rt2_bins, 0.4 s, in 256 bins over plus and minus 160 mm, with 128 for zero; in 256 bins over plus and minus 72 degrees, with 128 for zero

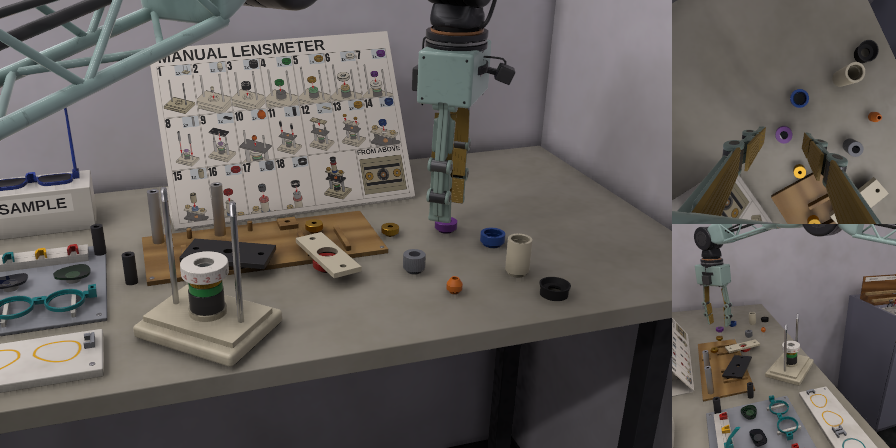R 1093 294 59, -1 0 -100, -91 -42 1, 73. Base. Camera 194 -435 547, 61 67 -42, 74 -67 -1

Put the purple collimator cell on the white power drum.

0 128 129 112 129 128 128 175 128 128 128
